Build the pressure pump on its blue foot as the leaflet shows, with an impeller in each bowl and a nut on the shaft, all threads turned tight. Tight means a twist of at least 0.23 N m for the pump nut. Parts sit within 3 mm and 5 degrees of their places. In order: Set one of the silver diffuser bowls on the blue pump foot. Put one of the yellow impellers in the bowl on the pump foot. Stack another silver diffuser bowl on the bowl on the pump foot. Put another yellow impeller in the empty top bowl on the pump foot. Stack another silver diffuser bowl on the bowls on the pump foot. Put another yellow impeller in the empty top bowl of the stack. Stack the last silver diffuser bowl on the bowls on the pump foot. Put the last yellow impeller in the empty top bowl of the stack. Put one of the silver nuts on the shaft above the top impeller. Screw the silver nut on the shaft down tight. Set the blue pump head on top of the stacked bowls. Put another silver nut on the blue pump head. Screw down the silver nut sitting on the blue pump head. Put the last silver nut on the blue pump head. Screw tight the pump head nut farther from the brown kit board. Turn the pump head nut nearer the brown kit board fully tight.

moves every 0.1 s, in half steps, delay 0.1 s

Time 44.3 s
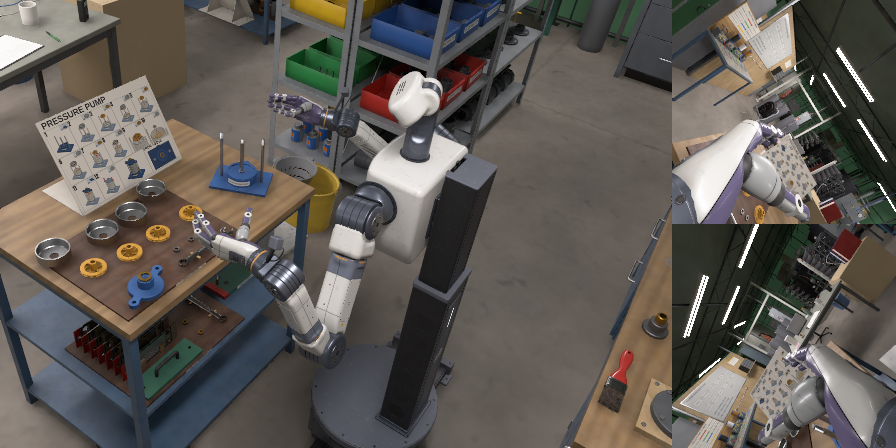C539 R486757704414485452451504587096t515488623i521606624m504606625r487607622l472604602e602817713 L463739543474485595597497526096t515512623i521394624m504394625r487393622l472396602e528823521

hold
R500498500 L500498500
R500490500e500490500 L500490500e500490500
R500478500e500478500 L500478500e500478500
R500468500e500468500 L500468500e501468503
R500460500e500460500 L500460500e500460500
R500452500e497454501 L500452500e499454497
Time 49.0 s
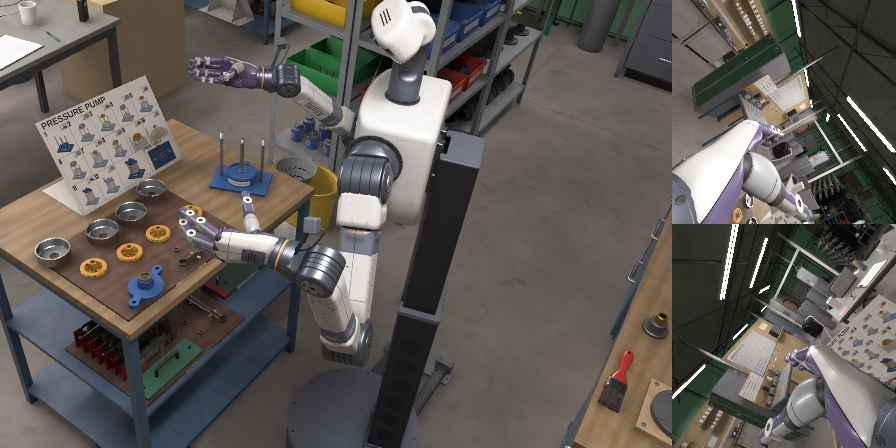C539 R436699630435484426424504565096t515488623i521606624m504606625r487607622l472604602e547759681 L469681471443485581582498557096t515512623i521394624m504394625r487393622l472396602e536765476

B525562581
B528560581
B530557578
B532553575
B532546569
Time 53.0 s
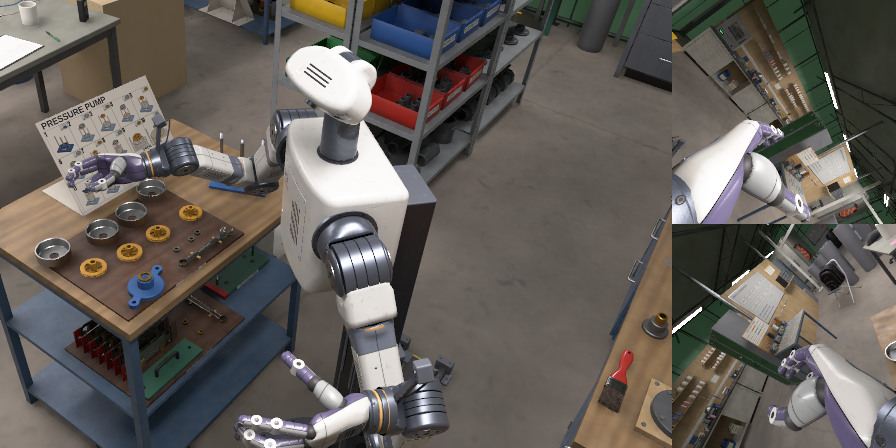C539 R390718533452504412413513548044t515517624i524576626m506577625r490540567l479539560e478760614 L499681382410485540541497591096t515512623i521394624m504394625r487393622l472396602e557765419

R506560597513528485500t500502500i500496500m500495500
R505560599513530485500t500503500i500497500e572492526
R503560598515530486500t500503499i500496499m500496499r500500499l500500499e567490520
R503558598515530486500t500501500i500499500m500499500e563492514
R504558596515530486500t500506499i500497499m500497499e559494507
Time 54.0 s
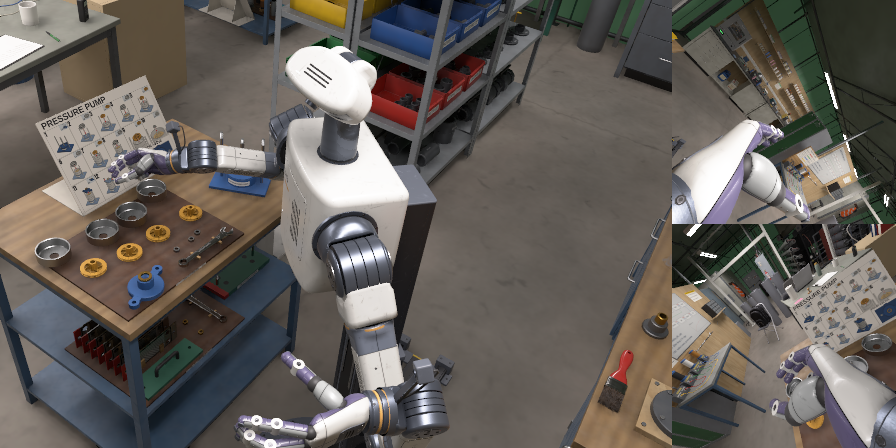C539 R392749585421538451452513587031t515524625i524569625m506570625r490540566l479539559e510757622 L499681382410485540541497591096t515512623i521394624m504394625r487393622l472396602e557765419

R502560595500530481500e518500497
R502558595498528480500e509498499
R502558595498528480500e502498501
R501558597499530478500e496500501
R501558597501530479500e489502501
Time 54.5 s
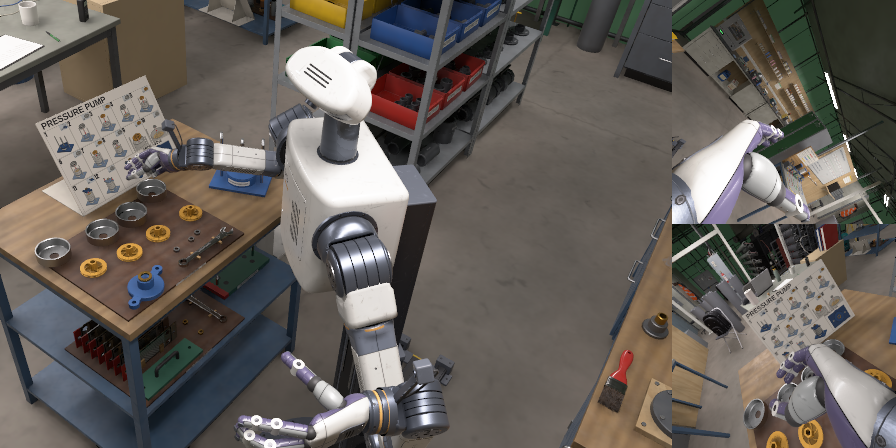C539 R393765611419551471479520596031t515524625i524570625m506570626r490540566l479539559e515756622 L499681382410485540541497591096t515512623i521394624m504394625r487393622l472396602e557765419

R501558597500530481500e484502503
R502558595498530480500e480502504
R500558595498530480500e473500504
R500558597499530478500e467500504
R500558597501528479500e462500506
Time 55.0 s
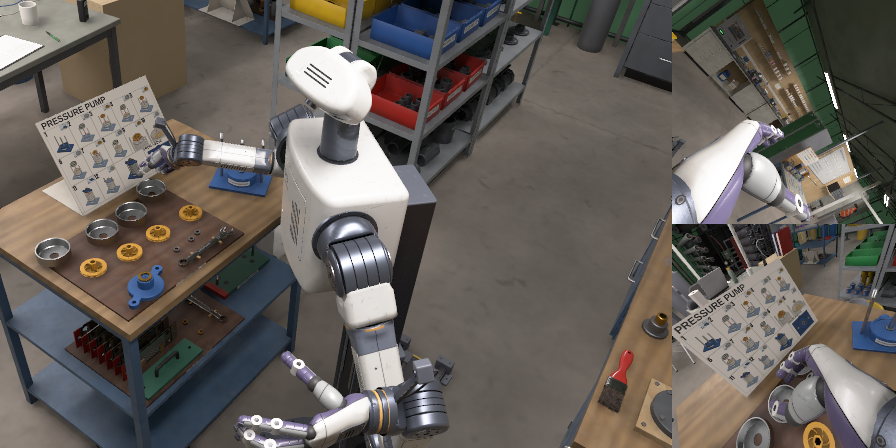C539 R393781636424565491508523597031t515524625i524570625m506569626r490540566l479539559e510756623 L499681382410485540541497591096t515512623i521394624m504394625r487393622l472396602e557765418

R501558599499530478500e458498507
R500558597498530480500e452498505
R500558595498530480500e446496505
R501562587497528482500e444496503
R499562580495526484500
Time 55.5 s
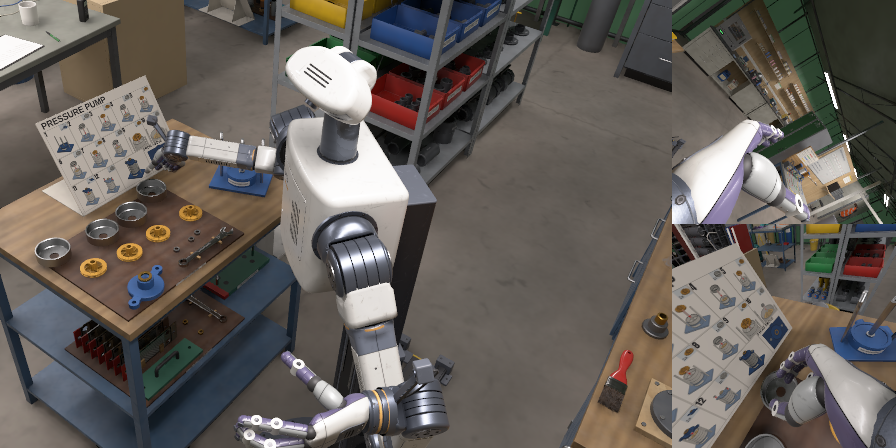C539 R394796662437577507536521591031t515524625i524570625m506569626r490540566l479539559e499756624 L499681382410485540541497591096t515512623i521394624m504394625r487393622l472396602e557765419

R499556567494522487500
R499546552495518490500
R501528530498512493500
hold
hold
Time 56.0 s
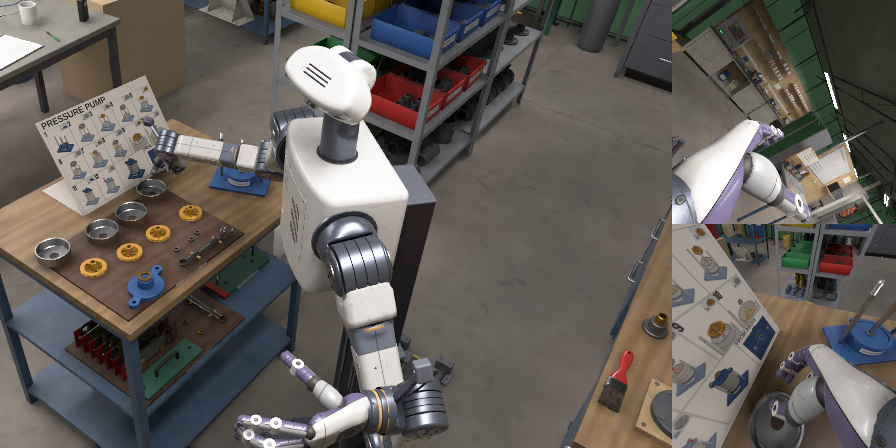C539 R394808675446583513552521583031t515524625i524570625m506569626r490540566l479539559e487755623 L499681382410485540541497591096t515512623i521394624m504394625r487393622l472396602e557765419

hold
R500500500
R500510500t500506500i500496501m500494500
R503528499
R505544497i500495500m500494500
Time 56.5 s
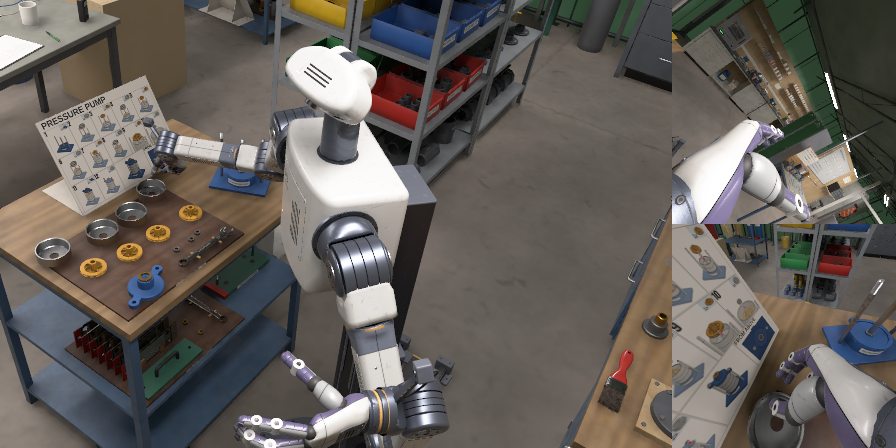C539 R395809675446583513552521583027t515526625i524568626m506567626r490540566l479539559e486755623 L499681382410485540541497591096t515512623i521394624m504394625r487393622l472396602e557765419

R506550500t500505500i500493500m500494500
R504550499t500504500i500493500m500494500
R503542499t500505500i500494500m500494500
R501528498t500505500i500493500m500494500
Rt500505500i500493500m500494500
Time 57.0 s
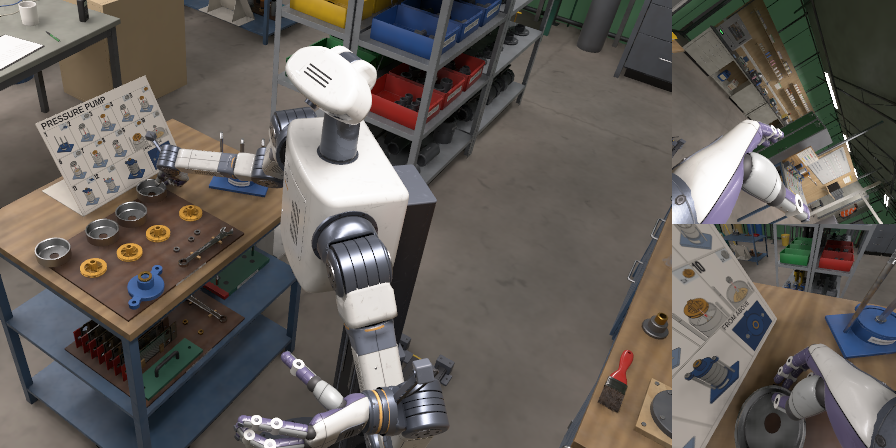C539 R395821675446583513552521583010t515533625i524559626m506558626r490540566l479539559e485758619 L499681382410485540541497591096t515512623i521394624m504394625r487393622l472396602e557765419

R502504501t500505499i500493499m500499499
R500500500t500505500i500494499
Rt500503499i499497499m500497498
Rt501513495i498493497m500491497r500500498l500500499
Rt502520491i497489495m499488495r500500497l500500497
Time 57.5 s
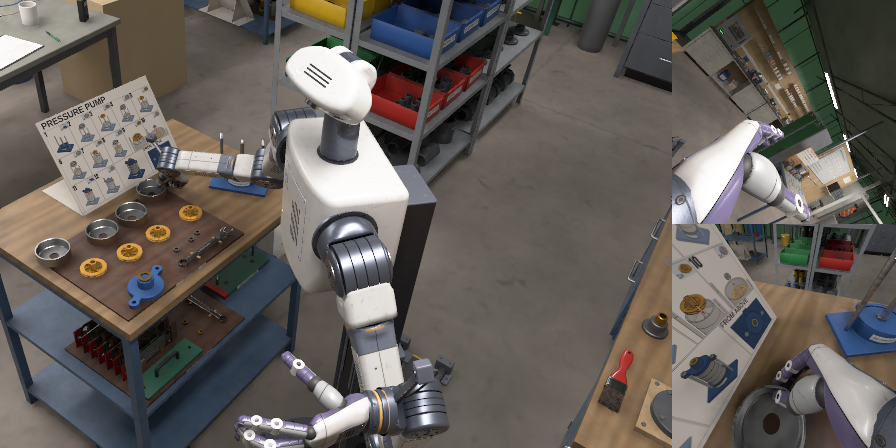C539 R396822675446583513552521583001t515538625i524552626m506555625r490540566l479539559e484758619 L499681382410485540541497591096t515512623i521394624m504394625r487393622l472396602e557765419

Rt503523490i497488495m499488494
Ri497490496r500500497
Rr500500497l501501498
Rm499489495l501501498
Rr500500497l501501498
Rr500500497l500500498
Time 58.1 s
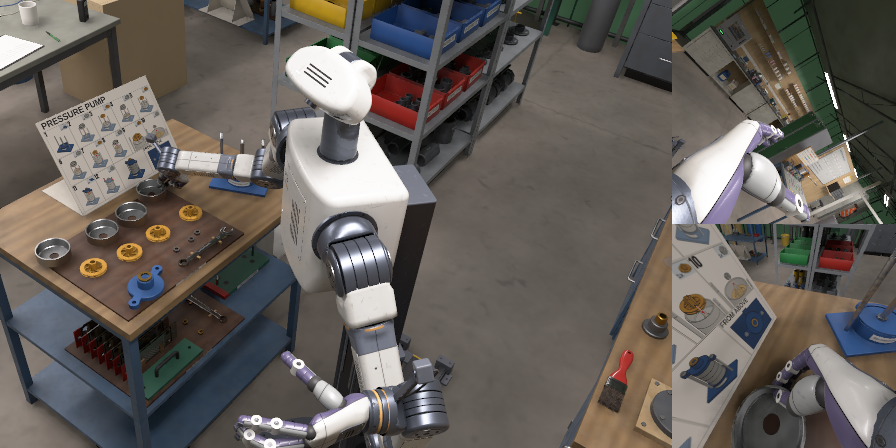C539 R396822675446583513552520583000t515539624i523550625m507553625r491540561l479540555e484758619 L499681382410485540541497591096t515512623i521394624m504394625r487393622l472396602e557765419

hold
R500486500r499501498l500500498e505492510
R500462500e513488517
R499432502t503524490i497489495m498488494r499501498l500501499e520484523
R503414503499498502500t505527488i497489495m498486492r500501499l500501499e523482527
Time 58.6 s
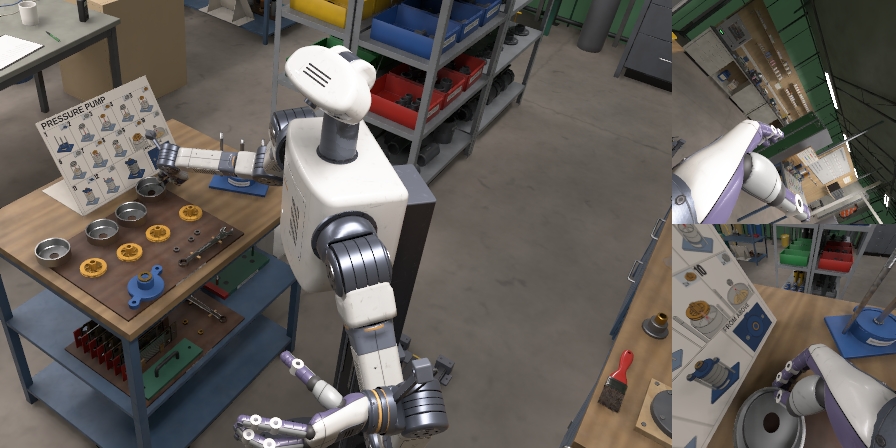C539 R396817675446583513552520583000t514538624i523550625m507554626r490541558l479540552e485757621 L498681382410485540541497591096t515512623i521394624m504394625r487393622l472396602e557765419

R514400509497490501500t506530485i497488494m498484491e539472536
R528400516498478499500t507531485r500502499l500501499e557464544
R541400524498464499500e575456548
R551404532498456499500m497484491e586450545
R554404535497452501500e584448538
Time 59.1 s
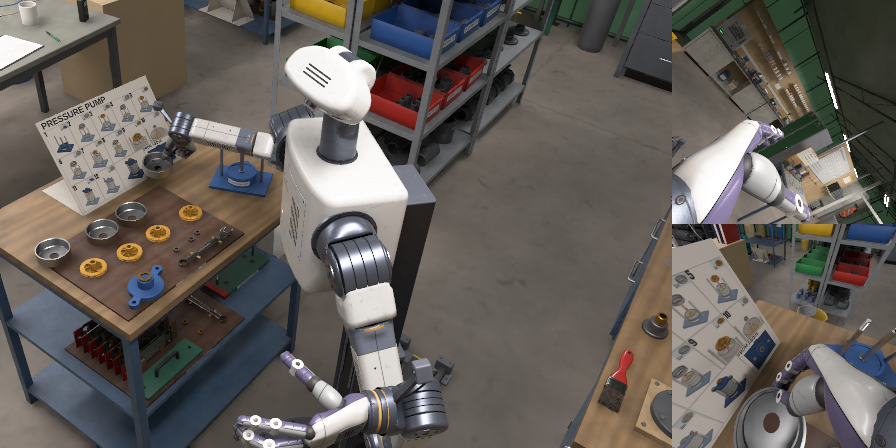C539 R402793678445583503536521591000t514538624i523549624m508553625r490543556l478542551e497750630 L498681382410485540541497591096t515512623i521394624m504394625r487393622l472396602e557765419

R556404535498450499500e578448532
R560408537498448499500e572448526
R565418540498448499500
R577438549498446499500
R587462554498446499500e542482499
